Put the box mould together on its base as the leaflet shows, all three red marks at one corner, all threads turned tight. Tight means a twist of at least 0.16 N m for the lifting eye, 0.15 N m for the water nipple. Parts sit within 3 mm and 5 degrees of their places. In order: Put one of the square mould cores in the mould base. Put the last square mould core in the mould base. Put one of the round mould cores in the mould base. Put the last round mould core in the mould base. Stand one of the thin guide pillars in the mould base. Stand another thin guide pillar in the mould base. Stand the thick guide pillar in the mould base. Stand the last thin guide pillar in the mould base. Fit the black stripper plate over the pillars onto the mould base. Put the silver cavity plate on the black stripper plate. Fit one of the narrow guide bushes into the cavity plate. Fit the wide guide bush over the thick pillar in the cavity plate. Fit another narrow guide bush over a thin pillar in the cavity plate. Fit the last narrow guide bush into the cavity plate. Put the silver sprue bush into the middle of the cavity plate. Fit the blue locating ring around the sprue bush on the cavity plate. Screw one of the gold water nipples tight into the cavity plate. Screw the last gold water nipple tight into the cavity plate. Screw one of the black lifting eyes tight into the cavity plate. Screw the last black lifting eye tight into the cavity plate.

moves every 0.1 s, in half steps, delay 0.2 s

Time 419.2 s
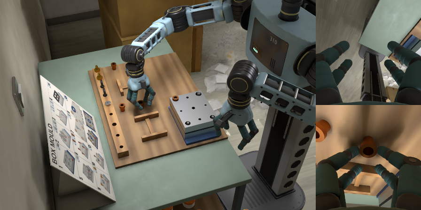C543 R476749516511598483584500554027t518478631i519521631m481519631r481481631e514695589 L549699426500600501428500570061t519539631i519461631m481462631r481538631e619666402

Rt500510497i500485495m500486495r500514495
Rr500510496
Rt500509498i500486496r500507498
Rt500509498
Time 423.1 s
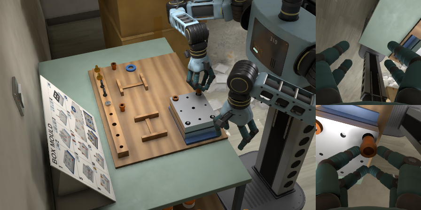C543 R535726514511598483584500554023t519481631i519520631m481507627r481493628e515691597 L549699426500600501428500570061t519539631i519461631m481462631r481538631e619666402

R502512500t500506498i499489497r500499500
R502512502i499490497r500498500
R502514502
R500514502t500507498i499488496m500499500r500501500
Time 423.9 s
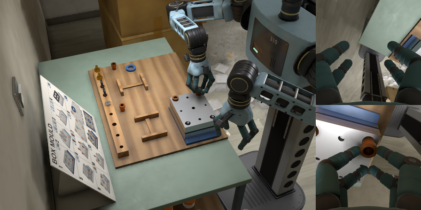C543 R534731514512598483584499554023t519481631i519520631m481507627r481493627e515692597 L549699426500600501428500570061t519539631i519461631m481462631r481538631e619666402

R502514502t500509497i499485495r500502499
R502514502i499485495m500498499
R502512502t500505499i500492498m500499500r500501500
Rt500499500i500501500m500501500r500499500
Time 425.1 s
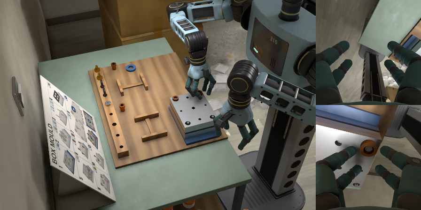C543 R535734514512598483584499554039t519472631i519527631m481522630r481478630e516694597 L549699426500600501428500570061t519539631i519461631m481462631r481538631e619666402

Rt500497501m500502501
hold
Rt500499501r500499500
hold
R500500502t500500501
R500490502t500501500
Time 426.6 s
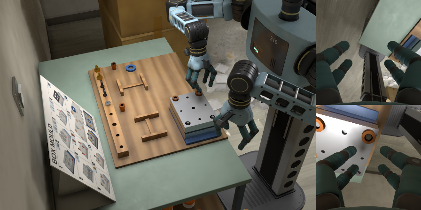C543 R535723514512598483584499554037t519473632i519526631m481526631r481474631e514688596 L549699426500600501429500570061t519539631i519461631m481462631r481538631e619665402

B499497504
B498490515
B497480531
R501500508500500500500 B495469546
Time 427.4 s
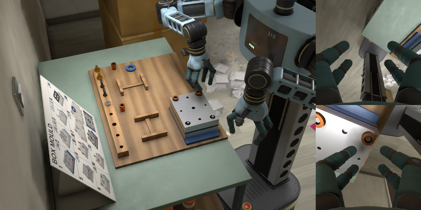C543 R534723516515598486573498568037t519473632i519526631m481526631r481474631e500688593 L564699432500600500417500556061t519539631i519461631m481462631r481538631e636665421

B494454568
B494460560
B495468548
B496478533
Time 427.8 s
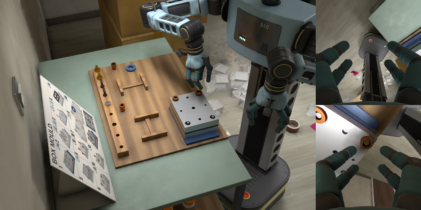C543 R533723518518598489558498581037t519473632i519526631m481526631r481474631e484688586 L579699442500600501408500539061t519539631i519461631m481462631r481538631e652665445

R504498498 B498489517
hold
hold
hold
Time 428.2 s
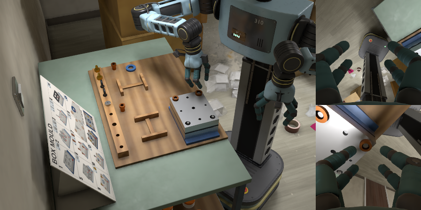C543 R532723519518598490553498585037t519473632i519526631m481526631r481474631e480688584 L583699445500600500406500533061t519539631i519461631m481462631r481538631e656665453

hold
hold
hold
hold
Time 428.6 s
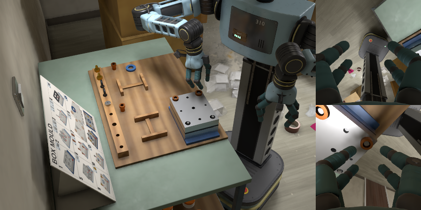C543 R533723518518598491553498585037t519473632i519526631m481526631r481474631e480688584 L583699445500600501406500533061t519539631i519461631m481462631r481538631e656665453

hold
R454508500500494500500t500501500i500499500
R406516499500488500500
R367522498498482500500
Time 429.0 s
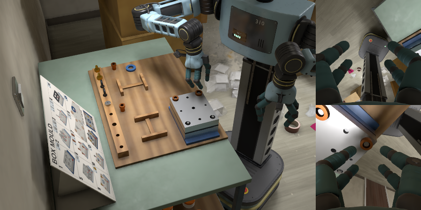C543 R532723518518598491552498585037t519473632i519526631m481526631r481474631e480688584 L583699445500600501406500533061t519539631i519461631m481462631r481538631e656665453

R351524497498480500500
R349524498498480502500
R349524496498480502500
R349524496498480502500
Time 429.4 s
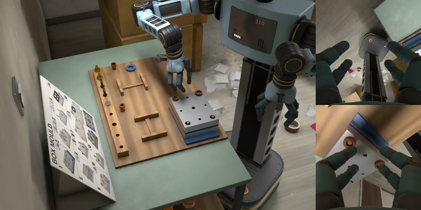C543 R509727517520598492543498590035t519474632i519526631m481526631r481474631e479689594 L583699445500600501406500533061t519539631i519461631m481462631r481538631e656665453

R347524496498480502500
R347526496498478502500
R349526498498480502500
R361530497498480504500
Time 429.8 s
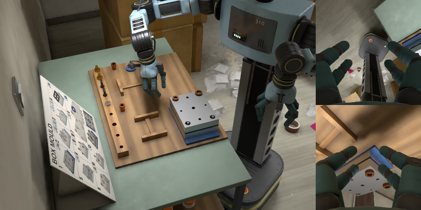C543 R485731516521598494533499594035t519474632i519526631m481526631r481474631e479689595 L583699445500600501406500533061t519539631i519461631m481462631r481538631e656665453

R377534497498484504500
R406532497498486504500
R432528499
R460516501
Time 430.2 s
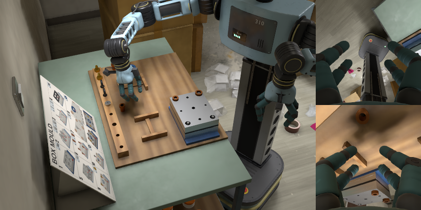C543 R464737515522598496523499597035t519474632i519526631m481526631r481474631e479689590 L583699445500600500406500533061t519539631i519461631m481462631r481538631e656665453

hold
hold
hold
hold
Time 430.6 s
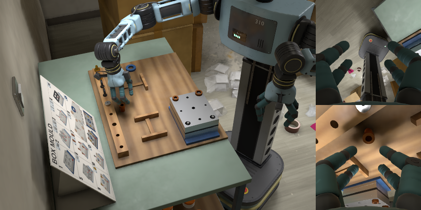C543 R459739515521598496521500598035t519474632i519526631m481526631r481474631e479689588 L583699445500600501406500533061t519539631i519461631m481462631r481538631e656665453

hold
hold
R502500500
hold
R502500500500498500500
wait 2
R502498502
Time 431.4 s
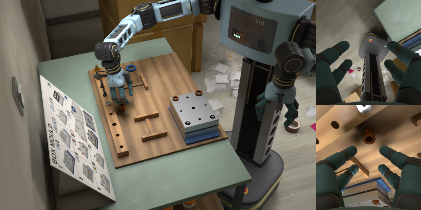C543 R459739515520598496521500598035t519474632i519526631m481526631r481474631e479689587 L583699445500600501406500533061t519539631i519461631m481462631r481538631e656665453

hold
R502500502
R502512504
R504526504
R504540504
R502546504
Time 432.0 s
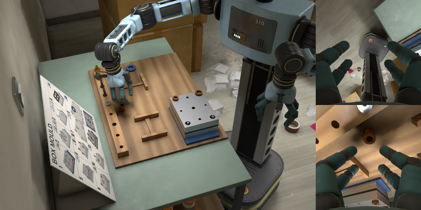C543 R459740515520598496520500598035t519474632i519526631m481526631r481474631e479690587 L583699445500600501406500533061t519539631i519461631m481462631r481538631e656665453

R502542504
R502532504
R502520502
hold
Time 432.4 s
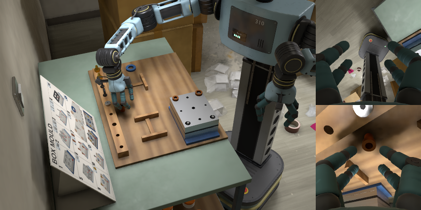C543 R459747515520598496521500598035t519474632i519526631m481526631r481474631e480692588 L583699445500600501406500533061t519539631i519461631m481462631r481538631e656665453

hold
Rt500506500i500494500m500494500r500506500
Ri500490500r500510500
Rt500506500i500495500r500505500
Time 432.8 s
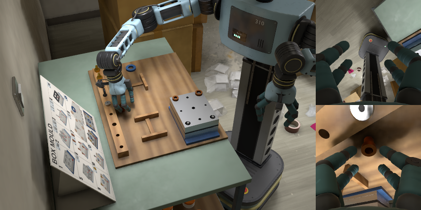C543 R459749515520598496520500598035t519474632i519526631m481526631r481474631e480693587 L583699445500600501406500533061t519539631i519461631m481462631r481538631e656665453

Rt500506500i500495500m500494500r500505500
Rt500502499i500498499m500498499r500501499
Rt500505498i500492498m500493498r500507498
Rt500507497i500486495m500489496r500512496
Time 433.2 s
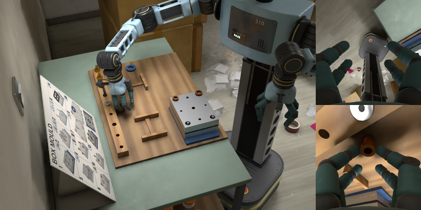C543 R459749515520598496521500598022t519481632i519519631m481519631r481481631e480693587 L583699445500600501406500533061t519539631i519461631m481462631r481538631e656665453

Rt500510496i500484494m500487495r500514495
Rr500510496
Rt500510497i500484495m500494498r500506498
Ri500484494
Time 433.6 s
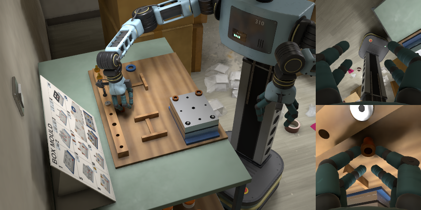C543 R459749515520598496521500598019t519483631i519518631m481508627r481493627e480693587 L583699445500600501406500533061t519539631i519461631m481462631r481538631e656665453

hold
hold
hold
R502484502
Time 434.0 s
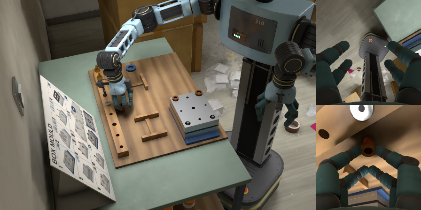C543 R459749515520598496521500598019t519483631i519518631m481507627r481494627e480693587 L583699445500600501406500533061t519539631i519461631m481462631r481538631e656665453

R504470502
R514450499500498500500
R528440494500494500500
R551438486500488500500
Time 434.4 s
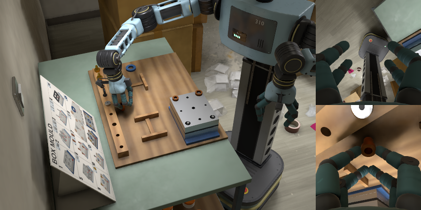C543 R460745515520598496520500598019t519483631i519518631m481507627r481494627e480692588 L583699445500600501406500533061t519539631i519461631m481462631r481538631e656665453

R575444478500482500500
R600452468500476500500
R619460463500470500500
R631464460500466498500
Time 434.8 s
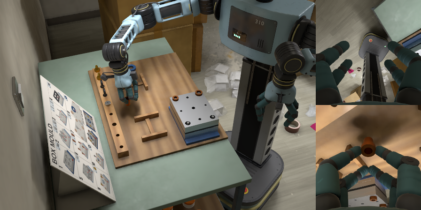C543 R470736512520598497512500599019t519483631i519518631m481507627r481494627e479689587 L583699445500600501406500533061t519539631i519461631m481462631r481538631e656665453

R635464457500466498500
R637464457500464498500
R637466457500466498500
R637466459500466498500
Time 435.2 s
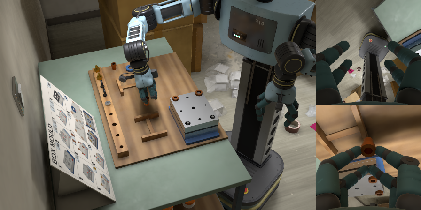C543 R491730505520598501493500600019t519483631i519518631m481507627r481494627e481689580 L583699445500600501406500533061t519539631i519461631m481462631r481538631e656665453

R637466459500466498500
R635466457500464500500e534480415
R635466457500464500500e537460413
R633466458500466500500e544458414
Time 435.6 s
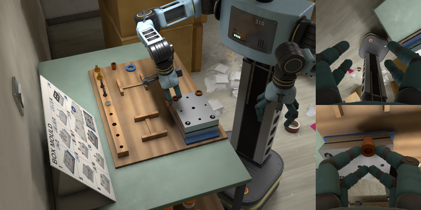C543 R513725498520598505474500597019t519483631i519518631m481507627r481494627e485688568 L583699445500600501406500533061t519539631i519461631m481462631r481538631e656665453

R633468460500466498500
R623474462500468498500
R612486467500472498500
R588506475498478498500
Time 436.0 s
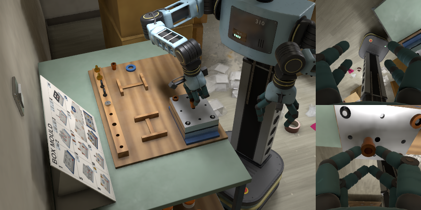C543 R534720491518598510456499590019t519483631i519518631m481507627r481494627e493682554 L583699445500600501406500533061t519539631i519461631m481462631r481538631e656665453

R565526483498484500500
R539536491498490500500
R520538496
R508526501
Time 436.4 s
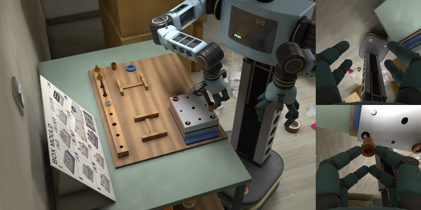C543 R546723487517598512447499584019t519483631i519518631m481507627r481494627e499682546 L583699445500600501406500533061t519539631i519461631m481462631r481538631e656665453

R502514502
hold
hold
hold
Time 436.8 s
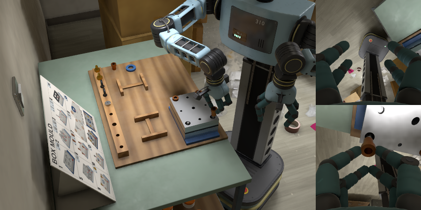C543 R547726486517598512446499584019t519483631i519518631m481507627r481494627e500684546 L583699445500600501406500533061t519539631i519461631m481462631r481538631e656665453

hold
hold
R498498504
R496498506t500508498m500498499r500502499
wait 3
Ri500486495m500499500r500501500
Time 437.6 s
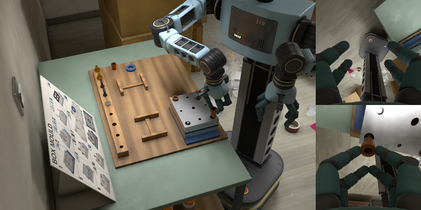C543 R547726487517598511446500584019t519482631i519517631m481507627r481494627e500684546 L583699445500600501406500533061t519539631i519461631m481462631r481538631e656665453

Ri500487495
Rt500508497m500499500r500501500
R500502504496500500500i500488496m500500499r500500499
R498506506492500501500t500507498m500501500r500499500
R498510506492500501500
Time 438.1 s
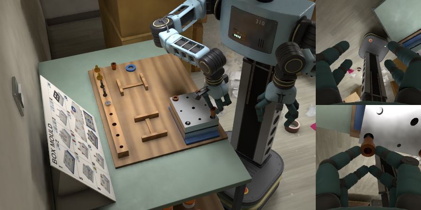C543 R547726487517598511446500584019t519482631i519517631m481508628r481493628e499684546 L583699445500600501406500533061t519539631i519461631m481462631r481538631e656665453

R498512506494500500500t500509497i500485494m500498499r500502499
R500514504t500510497i500484494m500496499r500504499
R500514504
R500514502m500497499r500503499
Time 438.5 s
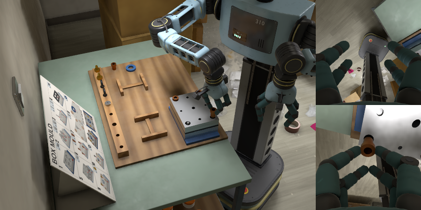C543 R547728487517598507446503584019t519482631i519517631m481508627r481493627e498685548 L583699445500600501406500533061t519539631i519461631m481462631r481538631e656665453

R500514502
R500514504t500508497i500486494m500499499r500501499
R500518504t500508498i500487495
R500494502t500507498m500501500r500499500
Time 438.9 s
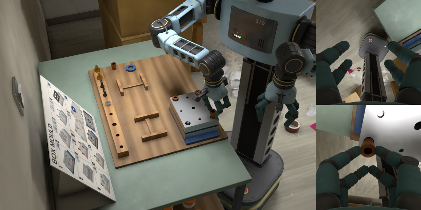C543 R547731487516598507446503584019t519482631i519517631m481507628r481494627e498686548 L583699445500600501406500533061t519539631i519461631m481462631r481538631e656665453

hold
Ri500488496
hold
hold
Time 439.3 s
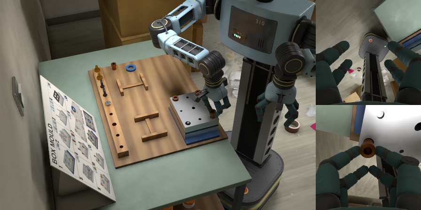C543 R547730487516598507446503584019t519482631i519517631m481508628r481493627e498686548 L583700445500600501406500533061t519539631i519461631m481462631r481538631e656665453

hold
R500486504t500510497i500485494m500496499r500504499
R500474504i500484494
R500474504
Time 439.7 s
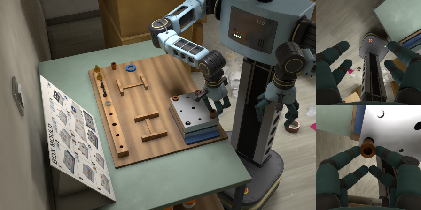C543 R547730487517598507446503584019t519482631i519517631m481508627r481493627e498686548 L583699445500600501406500533061t519539631i519461631m481462631r481538631e656665453

R500484504i500485494r500502499
Rt500509497i500486495m500499499r500501499
Rt500508498i500487496
Rt500507498i500488496m500501500r500499500
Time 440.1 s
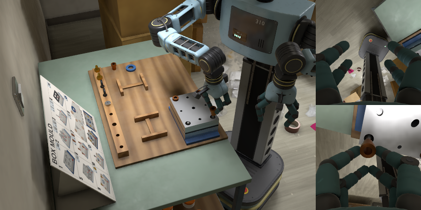C543 R547727487516598507446503584019t519482631i519517631m481507627r481493627e498684548 L583699445500600501406500533061t519539631i519461631m481462631r481538631e656665453

hold
R500500504498500504500
R502504506495500510500
R504506506491500519500
R507508508488502523500
R504506506490502521500
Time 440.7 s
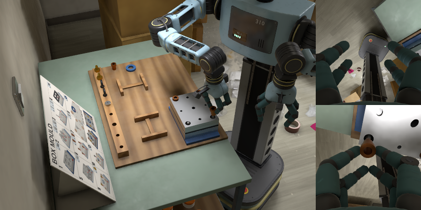C543 R547727487513599506446502584019t519482631i519517631m481508628r481493627e498684548 L583699445500600501406500533061t519539631i519461631m481462631r481538631e656665453

hold
hold
hold
R500498504
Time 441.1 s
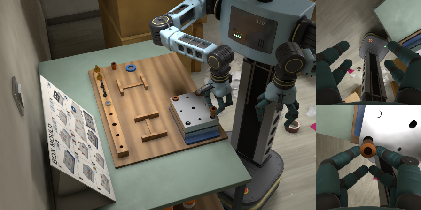C543 R547728488503600501446501584019t519482631i519517631m481508628r481493627e499682547 L583699445500600501406500533061t519539631i519461631m481462631r481538631e656665453

hold
hold
R500502504498500504500
R500506502498500506500
R500508502
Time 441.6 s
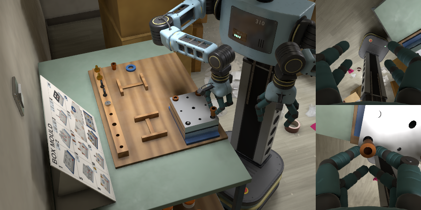C543 R547728488503600501446501584019t519482631i519517631m481508628r481493627e499682547 L583699445500600501406500533061t519539631i519461631m481462631r481538631e656665453

R500512502
R500512504
R500514504
R500514504
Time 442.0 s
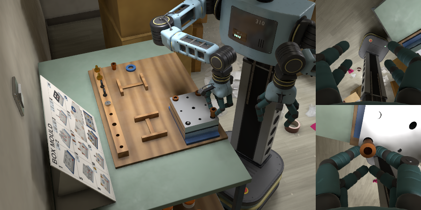C543 R547730487500600500446500584019t519482631i519517631m481508628r481493627e499682547 L583699445500600501406500533061t519539631i519461631m481462631r481538631e656665453

R500514504
R500514504
R498514504
R498514502
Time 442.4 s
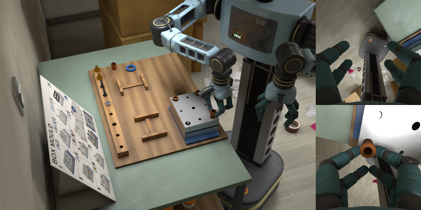C543 R547732488500600500446500584019t519482631i519517631m481508628r481493627e499684547 L583699445500600501406500533061t519539631i519461631m481462631r481538631e656665453

R498512502t500505499i500493498
Rt500501500i500499500
Rt500498500i500502500m500502500r500498500
R500500504t500496500i500504500m500504501r500496501
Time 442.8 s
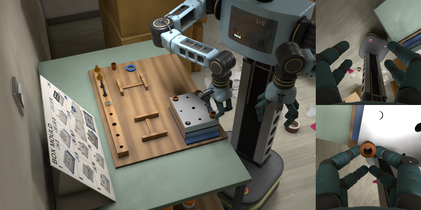C543 R547735488500600501446500584020t519482632i519517631m481508628r481493627e499684547 L583699445500600501406500533061t519539631i519461631m481462631r481538631e656665453

Rt500493499i500506499m500510501r500490501
Rm500511502r500488502
Rt500498500i500503500m500511503r500489503
Rr500492502
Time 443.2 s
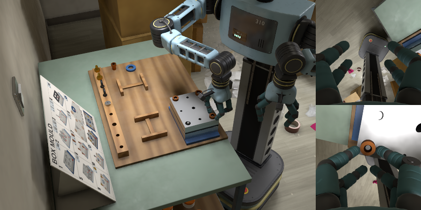C543 R547735488500600500446500584029t519477631i519522631m481514628r481487628e499685547 L583699445500600501406500533061t519539631i519461631m481462631r481538631e656665453

Rt500501500m500505501
Rr500497501
Rm500502500
hold
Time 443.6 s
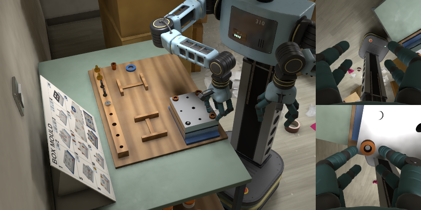C543 R547735488500600500446500584032t519476631i519524631m481523631r481477631e499685547 L583699445500600501406500533061t519539631i519461631m481462631r481538631e656665453

Rr500499500
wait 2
R500488504
R496476506
R485462517
R472454530t500499500i500502500m500502500r500498500
R450460552502500498500
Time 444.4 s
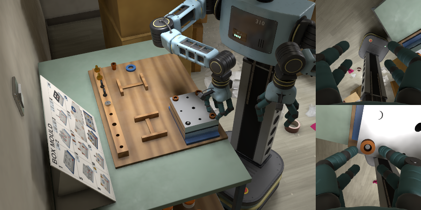C543 R547733488500600500446500584032t519476631i519524631m481523631r481476631e498683547 L583699445500600501406500533061t519539631i519461631m481462631r481538631e656665453

R429472572502500496500t500499500
R409488591504500496500
R394498605504500496500
R388506613506500494500
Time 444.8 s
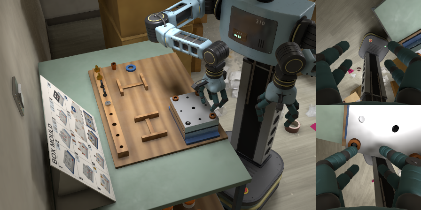C543 R539727496502600500446501584034t519475631i519526631m481525631r481475631e489682558 L583699445500600501406500533061t519539631i519461631m481462631r481538631e656665453

R387510615506500494500
R385512615506500494500
R385512617506498496500
R385512617506500496500
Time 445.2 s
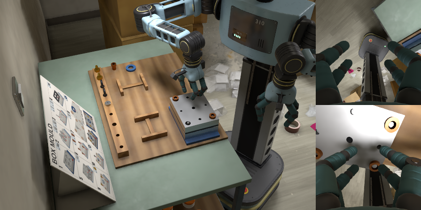C543 R521728513505600501446501584035t519475631i519526631m481525631r481474631e480683581 L583699445500600501406500533061t519539631i519461631m481462631r481538631e656665453

R385512617506500496500
R385512617506500496500
R385510615506498496500
R387510615506498496500
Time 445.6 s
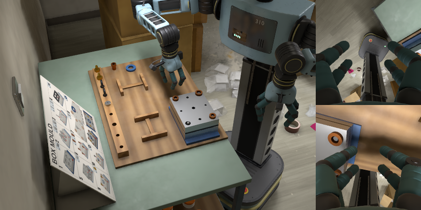C543 R502730531508600503446501584035t519475631i519526631m481525631r481474631e479683606 L583699445500600501406500533061t519539631i519461631m481462631r481538631e656665453

R387510615506500496500
R385512615506500496500
R385512617506500496500
R385512617506500496500
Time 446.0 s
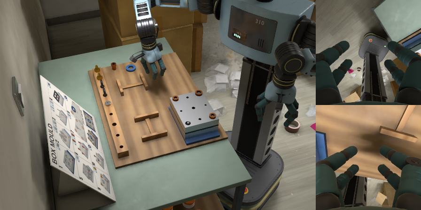C543 R484732549511599506446501584035t519475631i519526631m481525631r481474631e484681624 L583699445500600501406500533061t519539631i519461631m481462631r481538631e656665453

R385510617506500496500
R385510615
R387512615506500496500
R394516609
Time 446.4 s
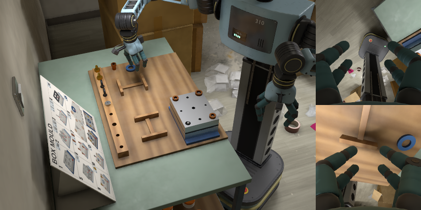C543 R465733568515599508446501584035t519475631i519526631m481525631r481474631e489678634 L583699445500600501406500533061t519539631i519461631m481462631r481538631e656665453

R403522598504498498500
R424524578504498498500
R444522558
R467514537
